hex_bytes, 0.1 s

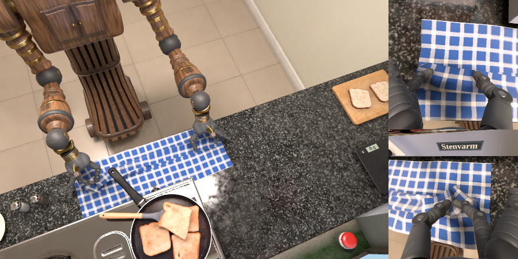R -322 1206 253, 39 80 -46, -84 11 -54, 1, tips 0 -13 145, 23 100 131, 0 5 147, -23 96 135. L 134 1231 426, 17 87 -47, -93 -2 -37, 79, tips 0 49 145, 23 -102 129, 0 -48 147, -23 -102 129. Camera 1257, 6 93 37, 100 -7 0

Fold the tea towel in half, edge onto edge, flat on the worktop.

7FC7FD8177E57CD80FFFF8008008008008008008008008008008008007FC80280F8008008005D3800800800800800800800800800800800800
